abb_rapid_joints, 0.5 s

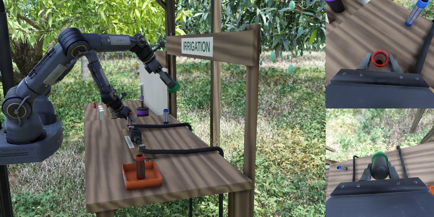R joints -2 45 35 65 -59 53 -134, 691 -56 334, 63 14 -77, 1 -98 -17, 42. L joints 9 45 -10 111 -136 33 -33, 538 377 41, 55 40 -73, 59 -81 0, 50. Torso joints 552. Base. Camera 429 -1528 515, 16 96 -21, 99 -17 -3
T_ROB_R: MoveAbsJ [-2.5,44.7,34.8,64.9,-59.5,52.8,-134.3], vmax, fine, tool0;
T_ROB_R: g_MoveTo 41.7;
T_ROB_L: MoveAbsJ [9.4,45.3,-9.6,110.7,-136.5,33.4,-32.9], vmax, fine, tool0;
T_ROB_L: g_MoveTo 49.6;
Set_torso [552.3];
Set_base [0.0,0.0,0.0];

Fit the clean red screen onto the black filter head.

T_ROB_R: g_MoveTo 35.8;
T_ROB_L: MoveAbsJ [9.5,45.3,-9.7,110.6,-136.4,33.2,-33.0], vmax, fine, tool0;
T_ROB_L: g_MoveTo 26.2;
